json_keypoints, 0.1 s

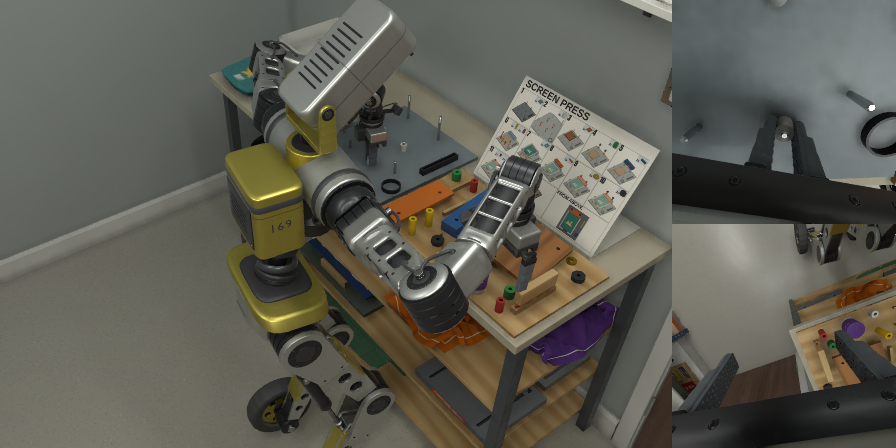R 264 -364 1090, 0 0 -100, 0 100 0, 110. L 369 342 835, 0 0 -100, -12 -99 0, 19. Base. Camera -434 -1098 2051, 32 67 -66, 90 -44 -1
{"right": {"points": [264.4, -364.5, 1209.9, 264.4, -429.4, 1089.9, 264.3, -299.4, 1090.0]}, "left": {"points": [368.7, 342.4, 954.5, 366.6, 323.2, 834.5, 371.4, 361.6, 834.5]}, "base": [0.0, 0.0, 0.000]}

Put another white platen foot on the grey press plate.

{"right": {"points": [264.3, -364.6, 1209.9, 264.3, -429.5, 1089.9, 264.3, -299.5, 1090.0]}, "left": {"points": [368.5, 342.5, 950.8, 367.1, 326.4, 830.8, 371.1, 358.4, 830.9]}}
